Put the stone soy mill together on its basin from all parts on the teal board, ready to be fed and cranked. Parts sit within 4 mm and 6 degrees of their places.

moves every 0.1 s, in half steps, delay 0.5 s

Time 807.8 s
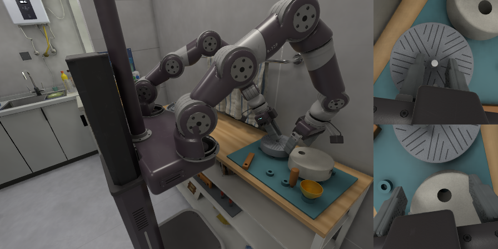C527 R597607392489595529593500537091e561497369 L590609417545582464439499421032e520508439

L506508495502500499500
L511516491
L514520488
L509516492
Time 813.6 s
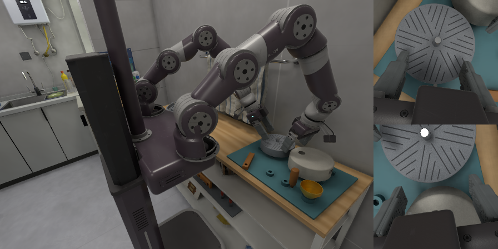C527 R599612400489595529593500537091e564502374 L580608423547582467443500418090e516503442

hold
hold
R497500500
R497502500 L497500500
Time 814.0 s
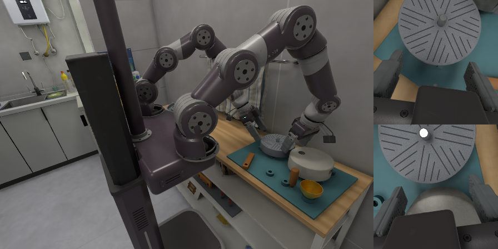C527 R599612400489595529593500537091e564502374 L576611426548582468445500417090e515503443

R497508500499500498500 L496506498501500502500
R496514501 L496516498
R494524502 L499528498
R495532504 L500538500
R494528505 L502536499
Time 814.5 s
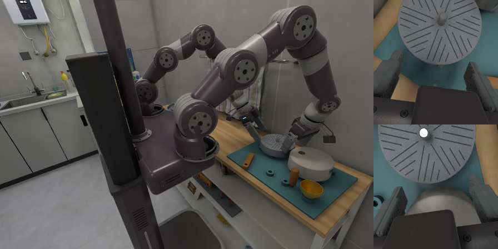C527 R599612400489595529593500537091e564502374 L576611426548582468445500417090e515503443

R492518507 L503526497
R491508508501500502500 L505512493499500498500
R487502509503500503500 L506502492497500497500
R485500510503500503500 L509496489498500494500
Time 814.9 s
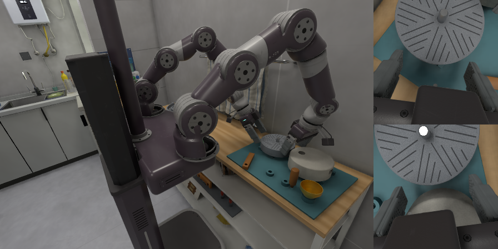C527 R598616400489595528593500537091e566506374 L576615426547582469445500417090e518508443

R484500512504500505500 L511494485
R482502513 L513492484496502495500
L515492484
L515492484
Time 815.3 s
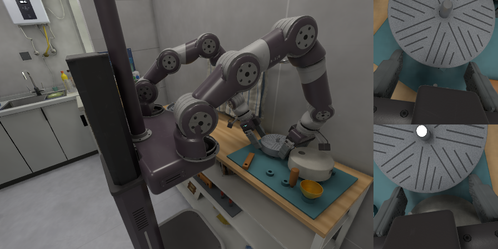C527 R598620401489595529593500537091e567507375 L577620425547582468445500417091e519511442

hold
R481502511502492506500 L514492485498506494497
hold
hold
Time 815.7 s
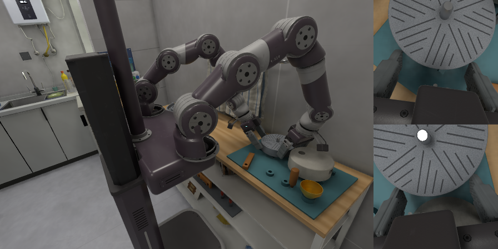C527 R597620402489595530594500534093e567507375 L578621425549582469447500415092e519511442

hold
hold
R479498513 L517488483
R473494515504492507500 L516482481496508493500
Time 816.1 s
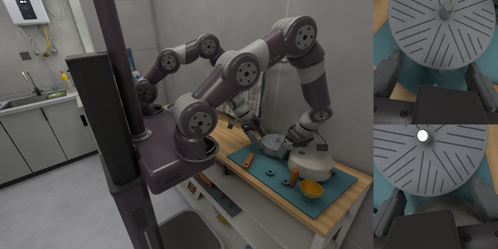C527 R597620402489595530594500534093e567507375 L578621425548582469447499415092e519511442

R466486519 L508472485495508491500
R457476524505490506495 L499462490495508488500
R442470534 L483458502
R426468543 L468458512494506490500
R409470554508488506500 L449464523
R399474563 L436470533
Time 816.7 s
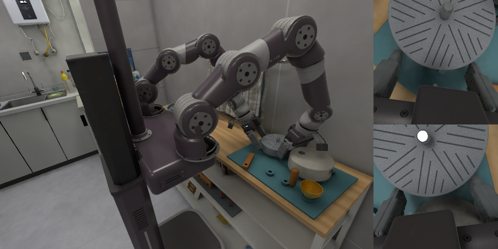C527 R597620402489595529594501533094e567507376 L578620425548582470447499415092e519511441

R391478570507486508500 L429476543498506491500
R391478575 L425478548
R392476580507486508500 L425478554499506493500
R396476584 L426478558499504493500
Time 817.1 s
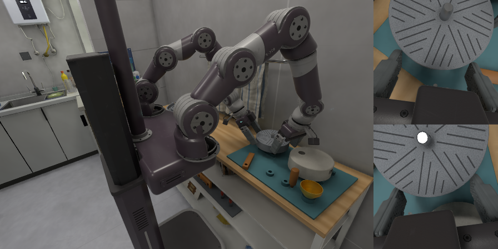C527 R590615406490595529594500533094e561501378 L571615428549582470448500415093e514504444

R400474589505488506500 L429480561
R404474591505488506500 L431482564498504494500
R409474597 L434482567
R413476598508488506500 L436484570499504496500
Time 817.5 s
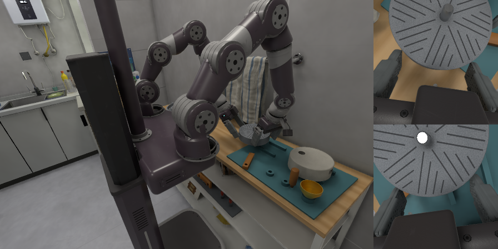C527 R573612417490595529594500534094e552494386 L553611440550581469448499414093e506498453

R418476602 L441486572
R424476605507488505500 L445488574499504496500
R429478611 L449490578
R433480613 L453494580499504496500
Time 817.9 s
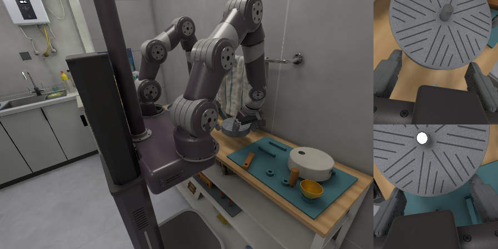C527 R553608435489595529593500536093e537490398 L533607457550581469449499414093e492492470

R439484616507490505500 L460500579
R446486615 L466504577499504496500
R453490608510490505500 L473508570
R460492598 L480512559498504494500
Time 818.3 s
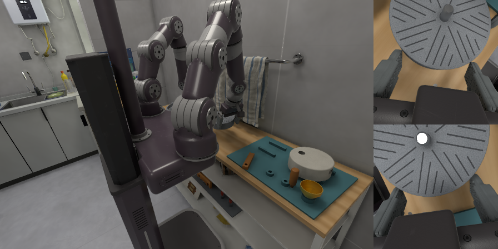C527 R540606452489595529593499537093e529490405 L520604473550581470450499413093e482490479

R467494578 L490514540
R474494562508492503500 L495512522
R481494543 L503510503
R485490529 L508506491
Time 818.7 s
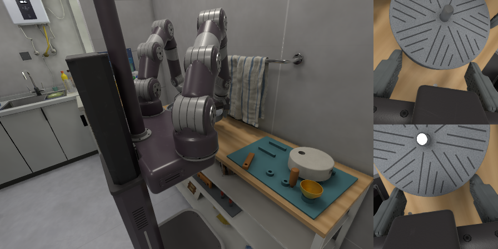C527 R529605472489595528592499538093e521495416 L509604494551581470451498413093e471492490

R486486520 L510502484
hold
hold
R487484516
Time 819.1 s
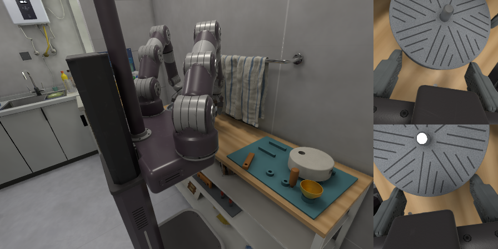C527 R525608486488595529592499539093e519502423 L505607507551581471452498412093e467497497

hold
B500506500
B500516500
B500528500
